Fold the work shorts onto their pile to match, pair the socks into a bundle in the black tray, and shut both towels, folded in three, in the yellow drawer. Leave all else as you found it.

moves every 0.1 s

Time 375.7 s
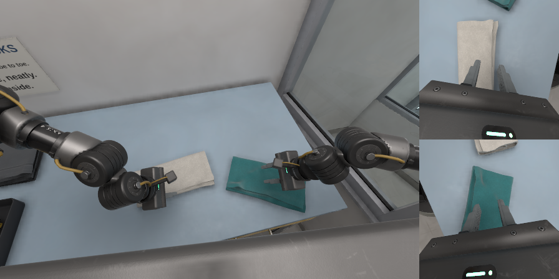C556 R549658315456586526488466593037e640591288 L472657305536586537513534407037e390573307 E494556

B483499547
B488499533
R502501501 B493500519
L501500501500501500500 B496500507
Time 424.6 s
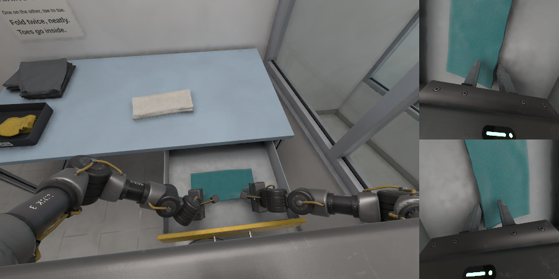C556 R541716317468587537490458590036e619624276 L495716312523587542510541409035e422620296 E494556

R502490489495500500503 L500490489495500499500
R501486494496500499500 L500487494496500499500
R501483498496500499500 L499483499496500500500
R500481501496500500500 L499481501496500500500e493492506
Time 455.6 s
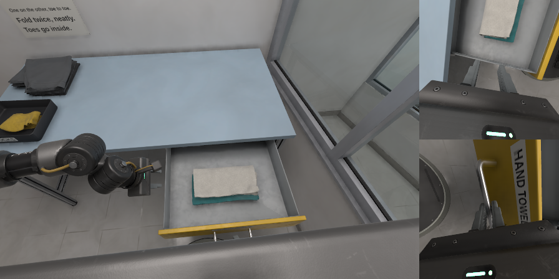C556 R526715273468567567493428569012e601638216 L457664315531590532508531405038e373595287 E494556

R499501511
R499501512
R499501514
R498501516
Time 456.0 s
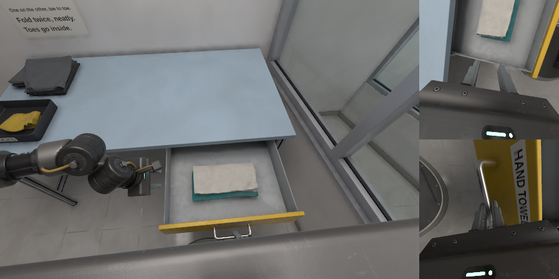C556 R526715278468567567493428569012e601638219 L457664315531590532508531405038e373595287 E494556

R498501517
R498501519
R498501522
R498501524
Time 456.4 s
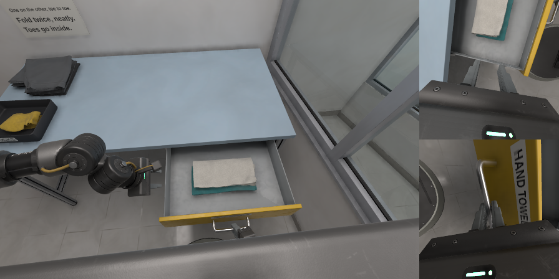C556 R525715284468567567493428569012e601639223 L457664315531590532508531405038e373595287 E494556

R498501526
R498501527
R497501529
R497501532
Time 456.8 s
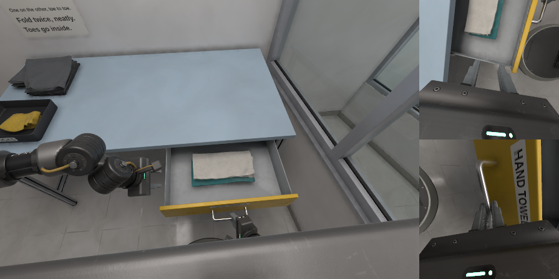C556 R524715295468567567493428569012e600641229 L457664315531590532508531405038e373595287 E494556

R497501533
R497501534
R497501534
R497502535
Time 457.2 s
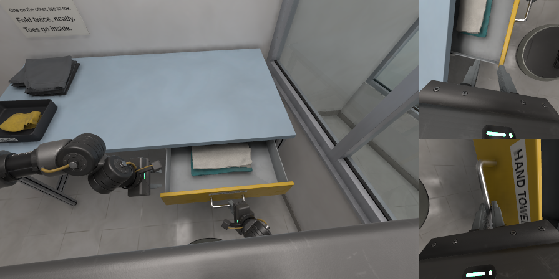C556 R523715309468567567494428569012e599642237 L457664315531590532508531405038e373595287 E494556

R497502535
R497502535
R497502535
R498502535
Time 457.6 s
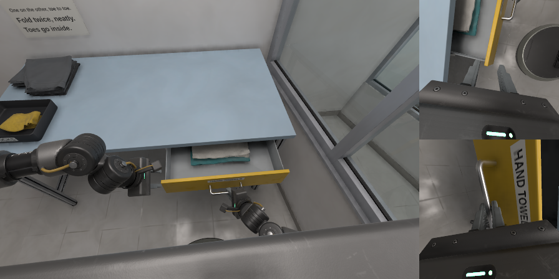C556 R522715322467567567494428569012e596643247 L457664315531590532508531405038e373595287 E494556

R498502534
R498502532
R498502530
R498502529
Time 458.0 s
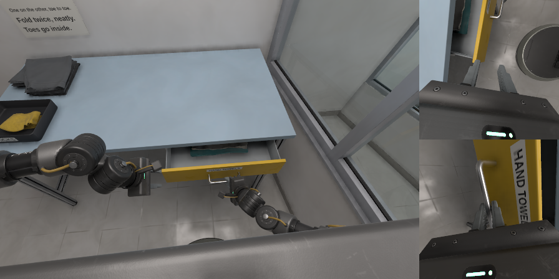C556 R521715335467567567494428569012e593643255 L457664315531590532508531405038e373595287 E494556

R498502528
R499502525
R499502523
R499502521
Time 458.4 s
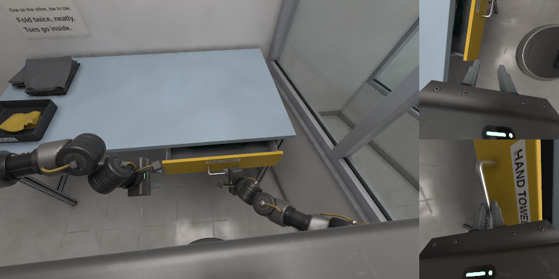C556 R520715345467567567494428569012e590643262 L457664315531590532508531405038e373595287 E494556

R499502520
R500502518
R500502515
R500502513
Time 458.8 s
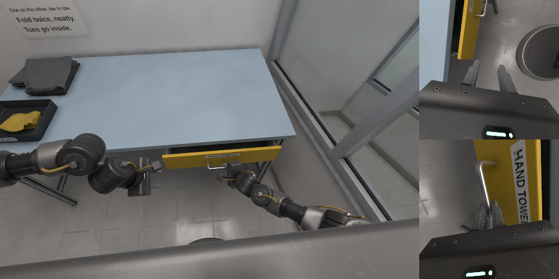C556 R519715351467567567494428569012e587643267 L457664315531590532508531405038e373595287 E494556

R500502512
R500502511
R501502510
R501502508
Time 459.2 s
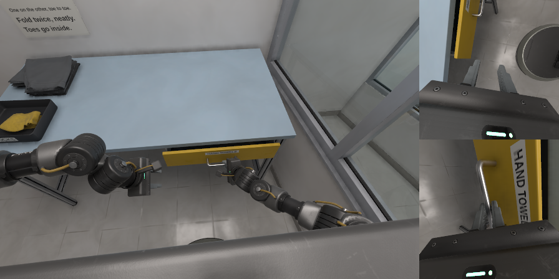C556 R519715355467567567494428569012e586642270 L457664315531590532508531405038e373595287 E494556

R501502507
R501502506
hold
hold
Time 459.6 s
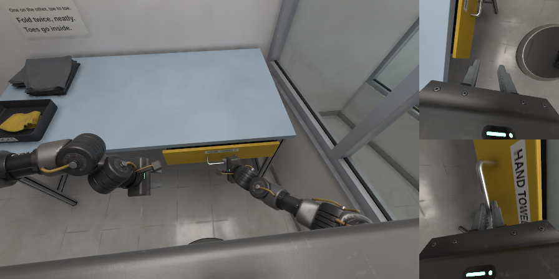C556 R519715357467567567493428569012e585642271 L457664315531590532508531405038e373595287 E494556

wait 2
R501502502
R501502504
R501502506
R501502507
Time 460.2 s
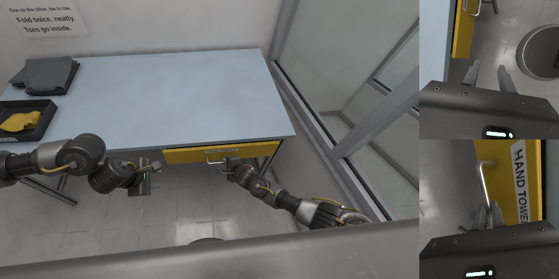C556 R519715358467567567493428569012e584642272 L457664315531590532508531405038e373595287 E494556

R501502506
R501502506
R501502506
R501502506
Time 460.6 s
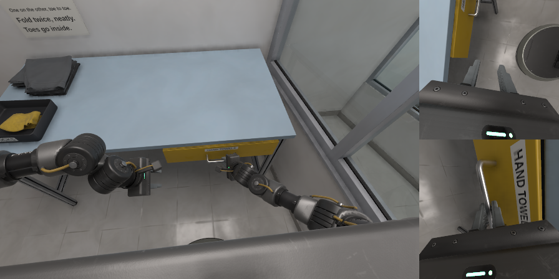C556 R518715360467567567493428569012e583641274 L457664315531590532508531405038e373595287 E494556

R501502506
R501502506
R501502506
R501502506
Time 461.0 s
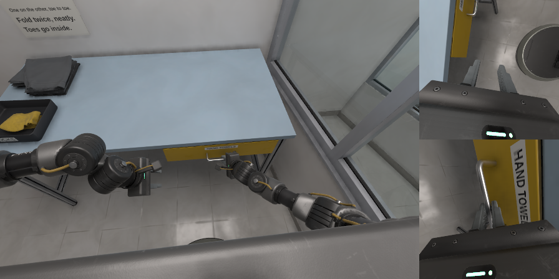C556 R518715362467567567493428569012e582641275 L457664315531590532508531405038e373595287 E494556

R501502506
R501502506
R501502506
R501502506
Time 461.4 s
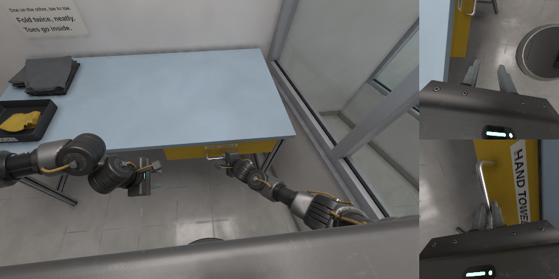C556 R518715364467567567493428569012e581641277 L457664315531590532508531405038e373595287 E494556

R501502507
R501502509
R501501501
hold
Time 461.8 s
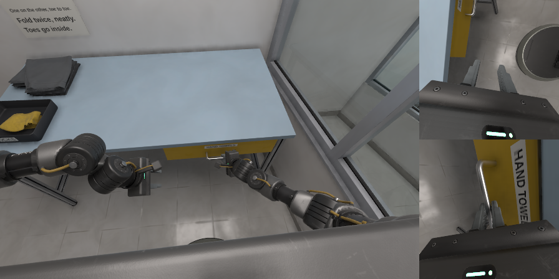C556 R518715364467567566493428569012e581641277 L457664315531590532508531405038e373595287 E494556

hold
hold
hold
hold
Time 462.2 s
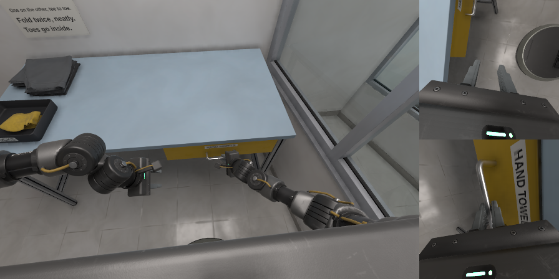C556 R518715364467567567493428569012e581641277 L457664315531590532508531405038e373595287 E494556

R501502501500501500520
hold
hold
hold
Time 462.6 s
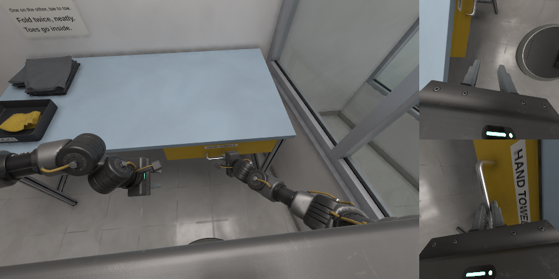C556 R518715364468567567493428569012e581641277 L457664315531590532508531405038e373595287 E494556

hold
hold
R500500501
hold
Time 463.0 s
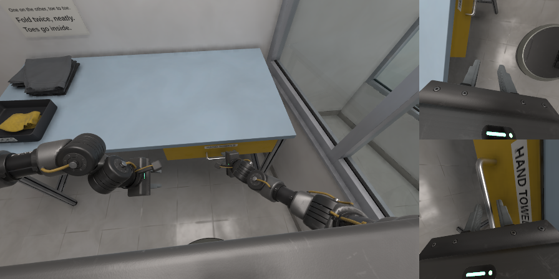C556 R518716364468567567494428569032e581641276 L457664315531590532508531405038e373595286 E494556

R501498499
R502495496
R503493493
R504491490
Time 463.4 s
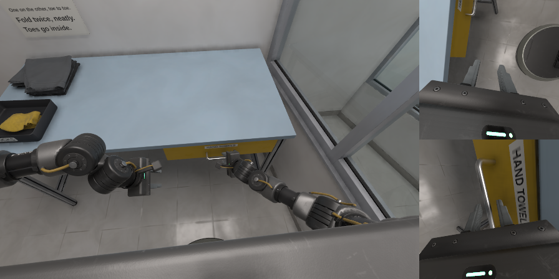C556 R519714362468567567494428569032e583641275 L457664315531590532508531405038e373595286 E494556

R505489488501501500503
R507487487
R507485485
R509484482
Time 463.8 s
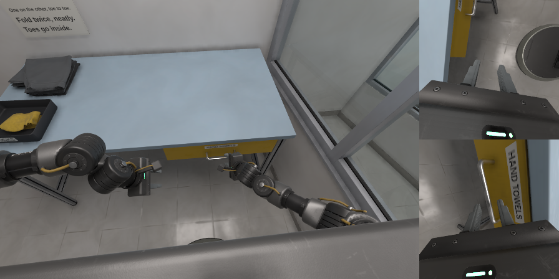C556 R522709357469567568495428569035e590641270 L457664315531590532508531405038e373595287 E494556

R510483480499500500503
R512482478498499500500
R513481477498499501503
R513482476497499501500
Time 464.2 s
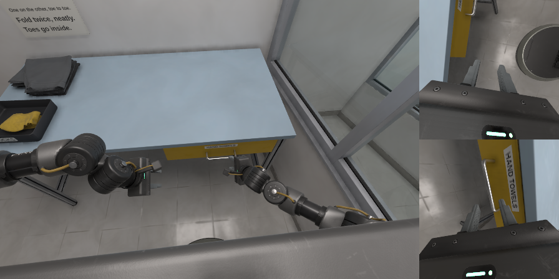C556 R526701348468568566494429570041e599639264 L457664315531590532508531405038e373595287 E494556

R514483476497499501503
R514483478496499501500
R512486479496499501503
R511487482496499501500
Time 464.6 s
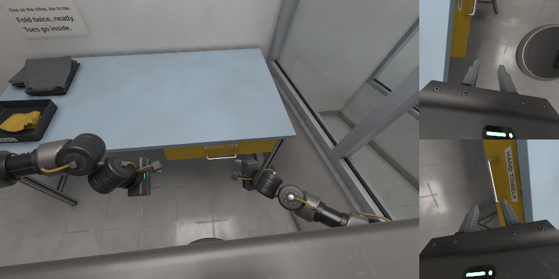C556 R532695339467571562494433574047e609636259 L457664315531590532508531405038e373595287 E494556

R510490483496499501500
R510491486496499500500
R508493488497499500503
R507494490497499501500
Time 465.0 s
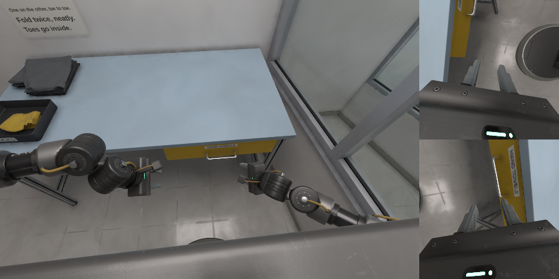C556 R536691333466574558494437577050e616632257 L457664315531590532508531405038e373595287 E494556

R505496492
R503498496
R500499498
hold
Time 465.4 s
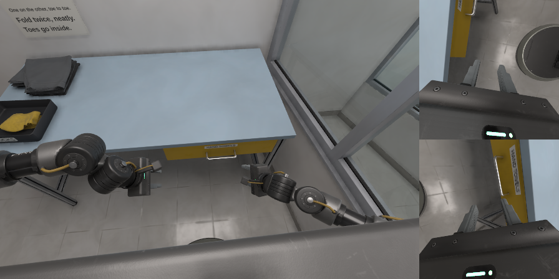C556 R537690331464575556494438578050e618631256 L457664315531590532508531405038e373595287 E494556

R500500500
hold
hold
hold
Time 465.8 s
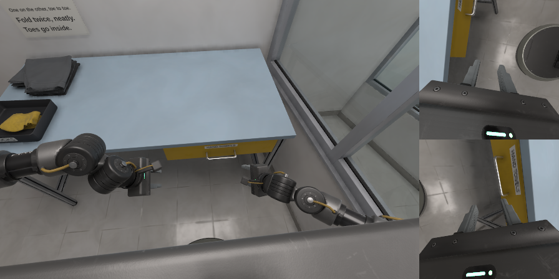C556 R537690331464575556494438578050e618631256 L457664315531590532508531405038e373595287 E494556

hold
hold
hold
hold
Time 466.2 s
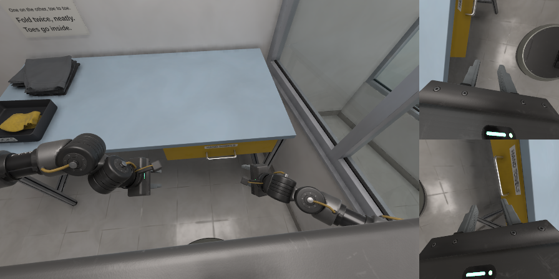C556 R537690331464575556494438578050e618631256 L457664315531590532508531405038e373595287 E494556

done
